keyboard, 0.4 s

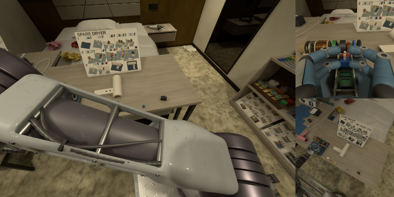R -497 471 360, -17 30 94, 98 0 18, 13, tips 18 -15 131, 18 15 130, -18 17 131, -18 -17 131. Base. Camera 559, 0 78 63, 100 0 0

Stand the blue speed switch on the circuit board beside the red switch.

> a1 f4 w1 middle 0 -1 -2 ring 0 1 -1
